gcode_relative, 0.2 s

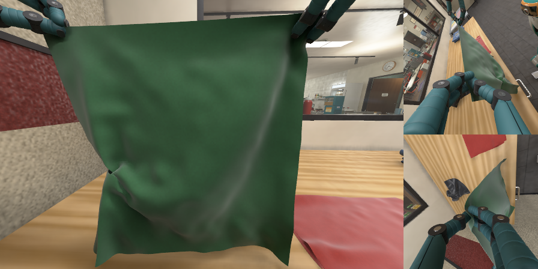R 419 -153 1211, 52 27 -81, -84 32 -43, 0, tips 0 -7 146, 12 4 148, -12 4 149. L 426 218 1214, 20 -84 -50, -73 22 -65, 0, tips 0 3 146, 12 -2 147, -12 -5 148. Base. Head 0 12. Camera 198 1 1098, 98 0 -21, 0 -100 0

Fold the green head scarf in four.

T2 G91 G1 X0.0 Y0.0 Z0.0 A0.0 B0.0 C0.0 S0.3
M100 (base) 2.9 -0.9 0.0
